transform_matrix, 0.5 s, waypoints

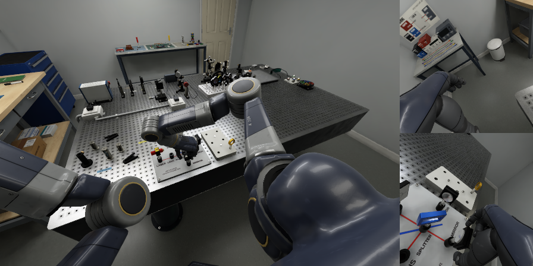R 474 -261 93, 1 -2 -100, -23 -97 2, 37, tips 15 11 124, 15 82 125, 6 43 73, -10 41 64, -21 39 58. L 424 254 334, 5 -6 -100, -11 -99 5, 96, tips 15 12 123, 21 -106 124, 4 -106 125, -13 -107 122, -28 -104 102. Base. Head -36 42. Camera 102 -51 607, 60 -44 -67, -59 -80 0
right matrix: 0.973 -0.231 0.005 0.474 -0.231 -0.973 -0.023 -0.261 0.011 0.021 -1.000 0.093; gripper: 0.037; thumb: 0.015 0.011 0.124; index: 0.015 0.082 0.125; middle: 0.006 0.043 0.073; ring: -0.010 0.041 0.064; little: -0.021 0.039 0.058
left matrix: 0.993 -0.113 0.046 0.424 -0.110 -0.992 -0.059 0.254 0.052 0.054 -0.997 0.334; gripper: 0.096; thumb: 0.015 0.012 0.123; index: 0.021 -0.106 0.124; middle: 0.004 -0.106 0.125; ring: -0.013 -0.107 0.122; little: -0.028 -0.104 0.102
base: 0.000 0.000 0.000
head: -0.636 0.732

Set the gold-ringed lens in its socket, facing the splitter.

right matrix: 0.974 -0.227 0.005 0.471 -0.227 -0.974 -0.024 -0.270 0.010 0.022 -1.000 0.135; gripper: 0.041; thumb: 0.015 0.008 0.124; index: 0.015 0.086 0.125; middle: 0.006 0.043 0.074; ring: -0.010 0.041 0.065; little: -0.021 0.039 0.059
left matrix: 0.993 -0.113 0.047 0.424 -0.110 -0.992 -0.060 0.255 0.053 0.054 -0.997 0.334
